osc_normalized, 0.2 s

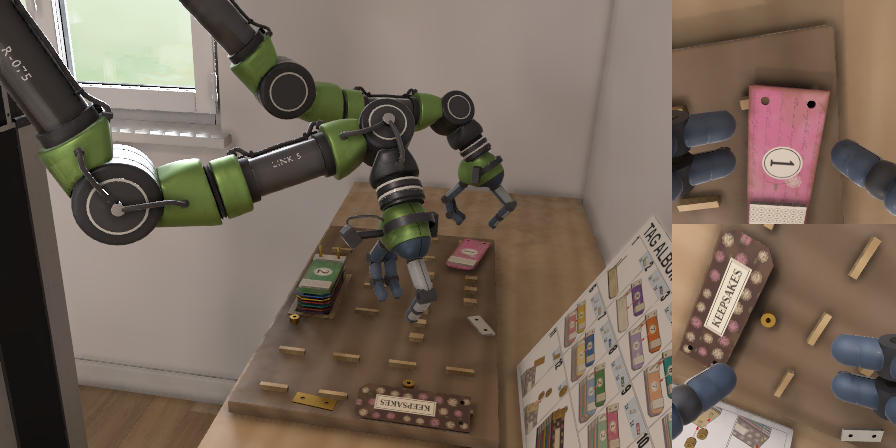R 561 -35 142, 0 0 -100, -55 84 0, 50, tips 0 -35 131, 12 33 132, -12 33 133. L 658 481 72, 0 -1 -100, 97 -24 0, 50, tips 0 34 131, 12 -33 132, -12 -33 133. Base. Camera 638 -836 583, -19 91 -37, 98 21 1

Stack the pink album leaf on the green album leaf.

[0.000, 0.000, 0.000, 0.000, 0.000, 0.000, 0.20, 0.000, 0.000, 0.000, 0.000, 0.000, 0.000, 0.000, 0.000, 0.000, 0.000, 0.000, 0.000, 0.000, 0.000, 0.000, 0.20, 0.000, 0.000, 0.000, 0.000, 0.000, 0.000, 0.000, 0.000, 0.000, 0.000, 0.000, 0.000]
